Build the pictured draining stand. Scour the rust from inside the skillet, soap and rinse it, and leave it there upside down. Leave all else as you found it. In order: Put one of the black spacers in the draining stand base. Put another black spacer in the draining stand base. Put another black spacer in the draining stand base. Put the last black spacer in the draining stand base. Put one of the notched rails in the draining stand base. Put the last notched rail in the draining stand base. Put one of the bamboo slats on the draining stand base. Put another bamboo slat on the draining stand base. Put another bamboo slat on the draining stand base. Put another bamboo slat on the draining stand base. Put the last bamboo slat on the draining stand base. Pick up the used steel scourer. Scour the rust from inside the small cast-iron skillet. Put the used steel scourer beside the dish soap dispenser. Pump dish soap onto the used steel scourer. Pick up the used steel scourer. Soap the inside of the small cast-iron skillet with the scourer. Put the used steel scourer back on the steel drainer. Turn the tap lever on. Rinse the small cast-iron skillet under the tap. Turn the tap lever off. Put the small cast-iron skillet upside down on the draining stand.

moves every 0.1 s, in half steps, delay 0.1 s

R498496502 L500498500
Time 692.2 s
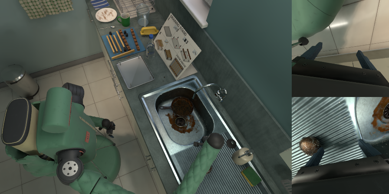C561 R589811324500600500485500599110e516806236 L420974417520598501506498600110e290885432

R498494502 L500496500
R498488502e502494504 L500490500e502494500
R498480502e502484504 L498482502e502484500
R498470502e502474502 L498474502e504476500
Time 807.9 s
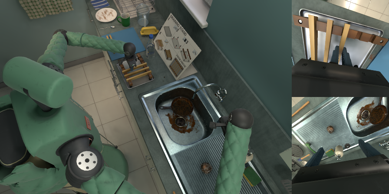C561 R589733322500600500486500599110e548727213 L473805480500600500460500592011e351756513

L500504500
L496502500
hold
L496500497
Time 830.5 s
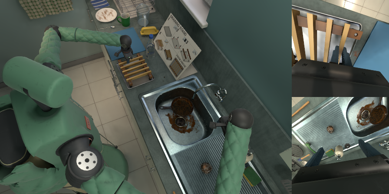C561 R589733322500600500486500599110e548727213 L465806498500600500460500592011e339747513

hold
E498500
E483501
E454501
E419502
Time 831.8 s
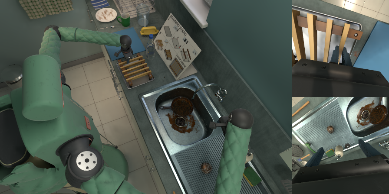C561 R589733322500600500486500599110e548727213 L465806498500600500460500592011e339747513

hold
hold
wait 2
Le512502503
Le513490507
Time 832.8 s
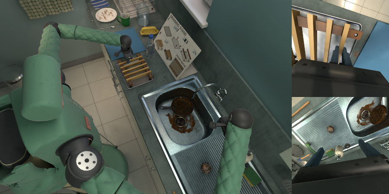C561 R589733322500600500486500599110e548727213 L465806498500600500460500592011e340740516

Le514480510
Le515484508
Le515482508
Le515482508
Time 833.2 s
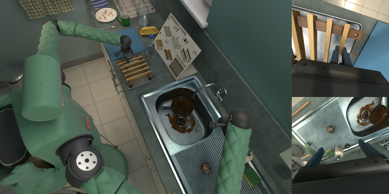C561 R589733322500600500486500599110e548727213 L465806498500600500460500592011e341734517

Le515484508
Le513486507
Le513484507
Le519484507
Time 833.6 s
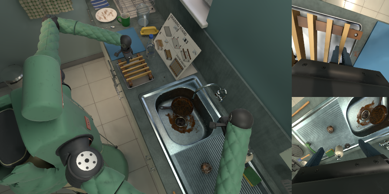C561 R589733322500600500486500599110e548727213 L465806498500600500460500592011e342729519

Le517486506
Le517486506
hold
hold
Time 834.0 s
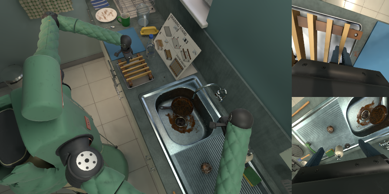C561 R589733322500600500486500599110e548727213 L465806498500600500460500592011e343725519

hold
hold
R496506476500500500495e490488481 L498502500500498500510
R493518455500500500490e475468452 L498500500498498500500
R490524440e464458437 L499478498e512496503
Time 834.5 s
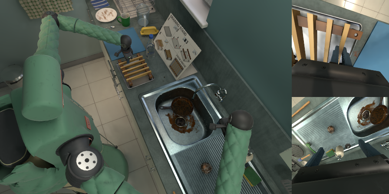C561 R588735318500600500486500599100e545723207 L465806498500600500460500592019e343724519

R491526438500500500494e463468443 L502454492500500502503e513492505
R493530438e462480447 L518444476499502504500e539500508
R493538447 L538456456498506508500
R495550455 L555476437497508512500
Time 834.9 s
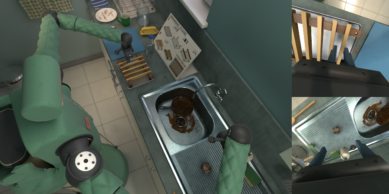C561 R587742306500600500486500599094e536718194 L469797494497600499461500592022e348724521

R497556464 L564496425497510514504
R498562477 L569506422497510514500
R497562489500500498497 L566506424497508512500
R495564495 L565506419497510512500e627536495
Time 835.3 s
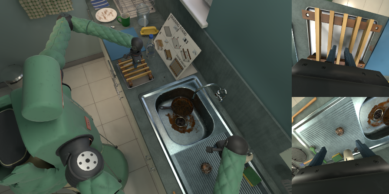C561 R587755301500600500486500599094e531718189 L483797478487599497468499595026e371733522

R495562497500500498497 L565506419497510512504
R496562499 L564504423497510512500
R496564501 L565506421497510514500
R496564501 L564506423497510514500
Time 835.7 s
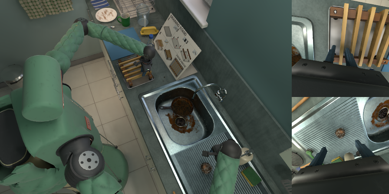C561 R587770300500600500486500599091e529721188 L497799461478597496475498597030e396739519

R498564501 L567506422497510512503
R498562501 L566504426497508512500e621520460
R496562501 L564504423497508512500e624498459
R496564501 L565504421497510512500e630472458
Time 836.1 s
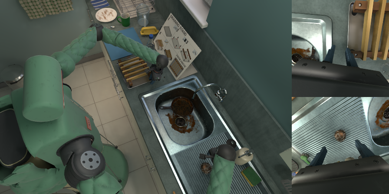C561 R587784300500600500486500599091e528724188 L512801445468595496482498598033e421743511

R496562499 L564504425497510512504e623476452
R496558499 L566504426497510512500e621476446
R498550501 L563510427497510514500e616480438
R496530501 L559524430497510514500e606502431
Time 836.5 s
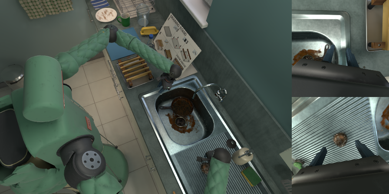C561 R587797300500600500486500599091e529727188 L527803429459591497489499599037e445736501

R496508501 L551544436497510512500e596510429
R496496501500500500500 L537562451496506507500e577502441
L522572470500502502503e553512453
L507580487e525536467
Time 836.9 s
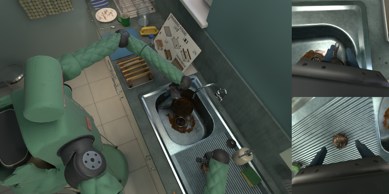C561 R587799300500600500486500599091e529728189 L536815418452588497494500600038e460738490

L497582495e513548472
L494576499e508544475
L494560499e508536477
L496534501e508522483
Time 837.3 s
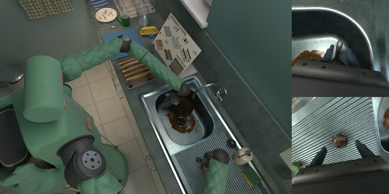C561 R586799300500600500486500599091e528727188 L535831417453588497494500600040e460746487

hold
R498496501
L498496500
hold
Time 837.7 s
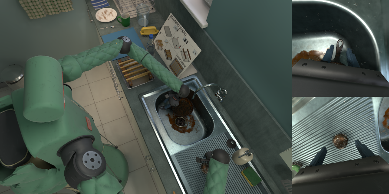C561 R586799300500600500486500599091e529728189 L535833417453588498494500600040e460746486

hold
R496496501
R496494501 L497496503
hold
R498494501
L498498500
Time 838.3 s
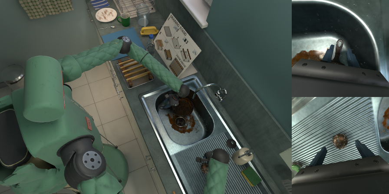C561 R586798301500600500486500599091e529728189 L535833418453588498494500600040e460746487

hold
Re508502508
Re512490509
Re514482510
hold
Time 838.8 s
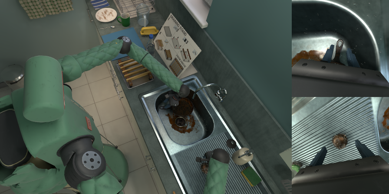C561 R586799300500600500486500599091e529725189 L535833417453588498494500600040e460746487

Re512486509
hold
Re514486512
Re514486512
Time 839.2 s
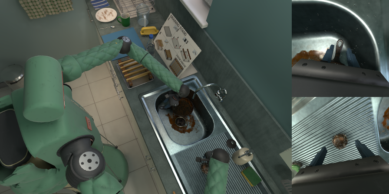C561 R586798301500600500486500599091e530721189 L535833418453588498494500600040e460746486

Re514484512
Re514486512
Re514486512
Re514486512
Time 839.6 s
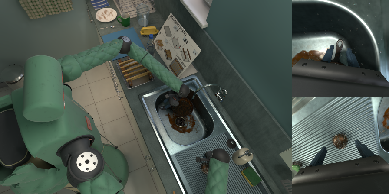C561 R586799300500600500486500599091e531717189 L535833417453588498494500600040e460746486

Re514484512
Re515484514
Re515482514
hold
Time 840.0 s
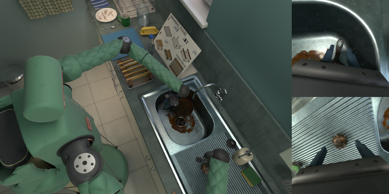C561 R586798300500600500486500599091e532712190 L535833417453588498494500600040e460746486

Re514482512
hold
Re515482514
Re515480514
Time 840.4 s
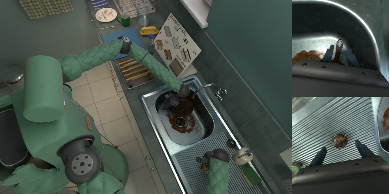C561 R586798301500600500486500599091e533709190 L535833417453588498494500600040e460746486

Re517476516 Le511504488
Re517480516
Re517480516 Le511504488
Re514478518
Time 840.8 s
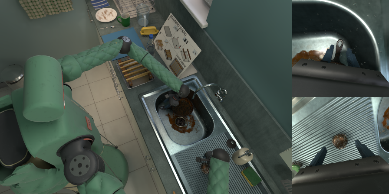C561 R586798301500600500486500599091e534704192 L535833418453588497494500600040e460746486

Re515478516
hold
hold
hold
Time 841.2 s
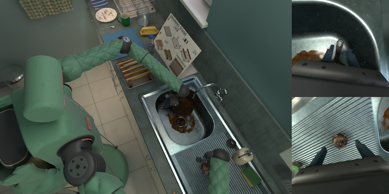C561 R586798301500600500486500599091e535701192 L535833418453588498494500600040e460746486

hold
R500516500 L490514498498500500500
R500536498 L484532496
R500544498 L481540495
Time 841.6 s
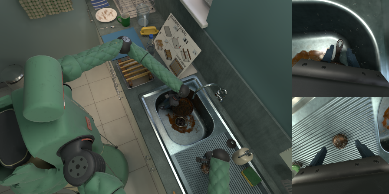C561 R587801300500600500486500599091e536702193 L534835417453588497494500600040e459748486

R500536498 L483534496500502498500
R499530498e517502521 L483530496
R498526500 L484526498
R498524501 L485522501
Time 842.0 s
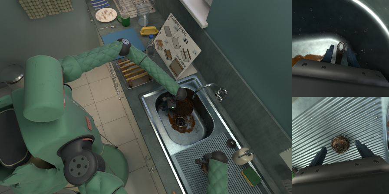C561 R587809300500600500486500599091e537703195 L531843416453588497495500600040e458752486

R496524501 L485522501
R496514501 L485524501
R498504500 L485520501
L492510500
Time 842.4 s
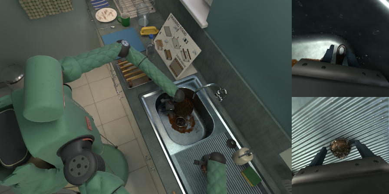C561 R587814300500600500486500599091e538704196 L529848416453588497495500600040e456755486

L496502499
L498498500
R496496501500500500460 L498498501500500500460
R496496501500500500460
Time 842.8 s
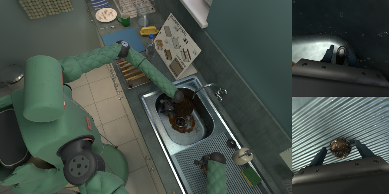C561 R587814300500600500486500599091e538704196 L528849416453588497495500600040e456755486

R498496501500500500460
R498496501500500500460
R498496500500500500490
R498496500500500500492
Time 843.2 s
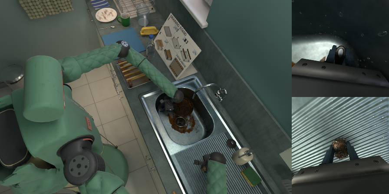C561 R587814300500600500486500599028e538704196 L528849416453588497495500600027e456755486

hold
hold
hold
hold
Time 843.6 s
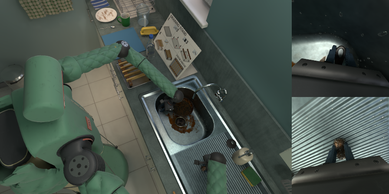C561 R587814300500600500486500599024e538704196 L528849416453588497495500600027e456755486

hold
hold
R496476501 L500494498498510500500
R495452505 L503494497498522500500
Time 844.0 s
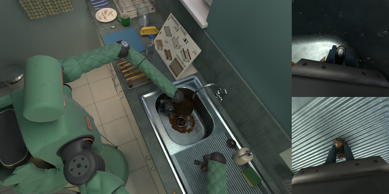C561 R587813300500600500486500599024e538704196 L528849416453588498495500600028e457755485

R493442519 L503492495500528498500e530490479
R490446539 L505490495500530498500e532486479
R486466566e544482554 L507492496501528496500
R481484592e561486579 L510492494500528494500
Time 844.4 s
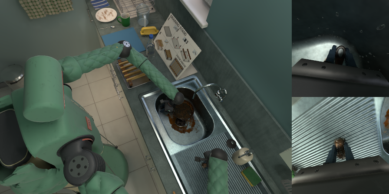C561 R586803305500600500486500599024e540701199 L529849415454588506514501599028e461752483

R480494604e566488591 L510492492498530491500
R478496604e562494592 L513494491498528491500
R478494604e559494595 L516490487498528491500
R479496602e554498596 L516492487496526491500
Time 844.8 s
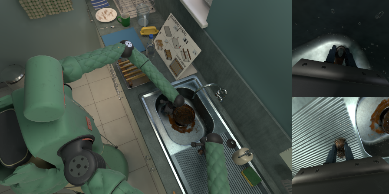C561 R582802327500600500486500599024e552698216 L532848414460591514533501594028e464750481

R478496604e553502604 L514494485493526488500
R479496602e547500600 L515496489491524485500
R478496604e544500604 L517496488490522483500
R479496600e538508602 L516496487490522483500
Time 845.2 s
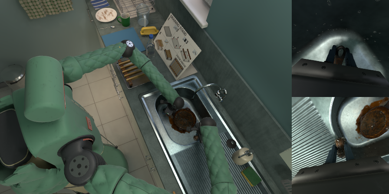C561 R579802349500600500486500599024e561697236 L536848411471594516550501587028e464748481

R477502599e534510603 L516498487488522483500
R480508596e530516604 L517498488488520483500
R484526582e524524595 L518496486486518482500
R487548563e519532583 L516498485484516482500
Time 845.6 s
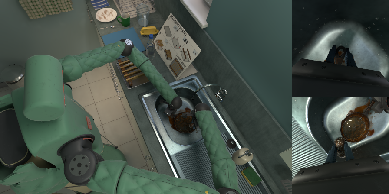C561 R575804369500600500486500599024e567699255 L540849408485598511562501579028e462749484

R489556534e512538559 L516498487484516482500
R495550511 L514498485484516482500
R496532501 L515496483482516481500
R498506500 L514496487482514483500
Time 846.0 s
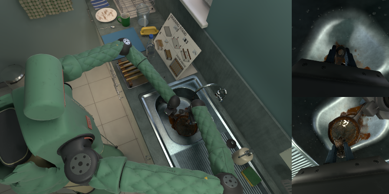C561 R574816376500600500486500599024e569705262 L544850405499600501570500571028e458751487

L513498489482512483500
L509496490483510485500
L504498493488506491500
hold
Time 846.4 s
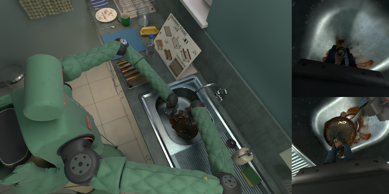C561 R574816376500600500486500599024e569705262 L547849403509599489575500566028e453753489

L498498500
L498498500500502500500
hold
hold
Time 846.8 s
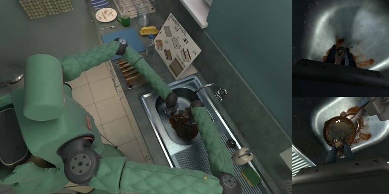C561 R574816376500600500486500599024e569705262 L547849403510599488576500565028e452753489

hold
hold
hold
hold
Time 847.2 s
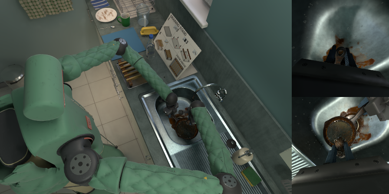C561 R574816376500600500486500599024e569705262 L547849403510599488576500565028e453753489

hold
hold
hold
hold
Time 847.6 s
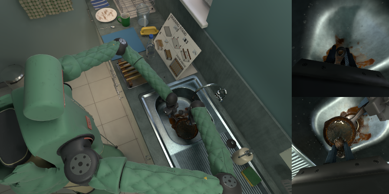C561 R574816376500600500486500599024e569705262 L547849403510599488576500565028e453753489

hold
hold
R496524499500492498500
R496552499500484498500
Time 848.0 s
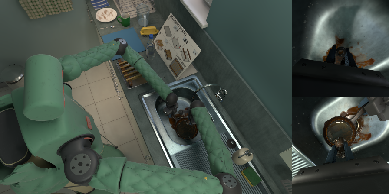C561 R574816376500600500485500599024e569706262 L547849403510599488576500565028e453753489

R494574499500480500500e504542534
R496576501500478500500
R496578501500478500500
R495580497500478500500
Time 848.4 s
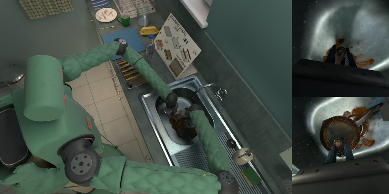C561 R573832376500600500470500596024e569714267 L547849403510599488576500565028e453754490

R495574497500480498500e500546535
R493558504500484498500
R479542534500498500500
R469532552500512500500
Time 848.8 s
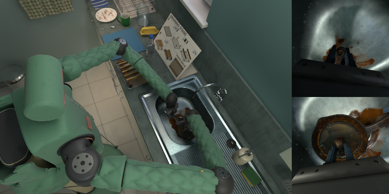C561 R572847376500600500459500591024e569722273 L547849403510599488576500565028e452754489

R488512514500518498500
R512506453500520500500e497506470
R523502415500520500500e495496437
R518500420500520500500e494500443
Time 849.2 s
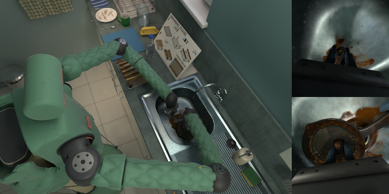C561 R572850375500600500471500596024e568722268 L547849403510599488576500565028e453754489

R503500478500522500500
R488498547498520500500
R482498582498520500500
R487498575500520500500e503520577
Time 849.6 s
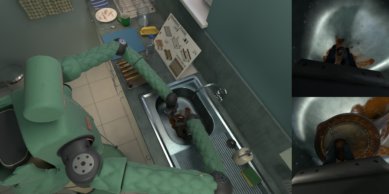C561 R572850375500600500484500599024e568724272 L547849403510599488576500565028e452754489

R496498517500520500500
R503498455500520500500
R500498416502522500500
R496498417500522500500
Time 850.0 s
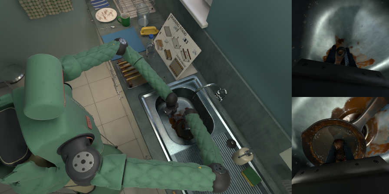C561 R572850375500600500499500600024e568724267 L547849403510599488576500565028e453754489

R497498479500522500500e499508498
R502498550498520500500e505514561
R507498580498520500500e506520582
R507498564500520500500e502522565
